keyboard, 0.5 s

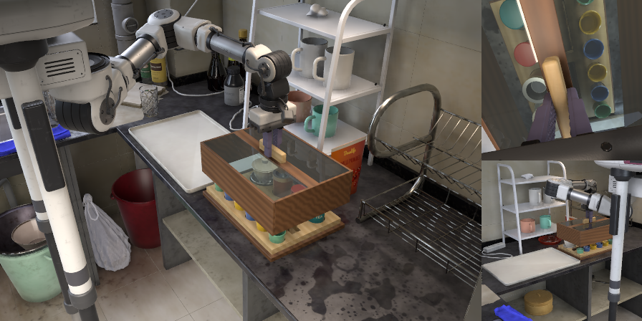R 75 590 1040, 1 100 0, -84 0 -54, 16. Base. Camera 784, 0 51 86, 100 1 0

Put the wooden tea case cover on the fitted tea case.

> a2 f40 w4 x16
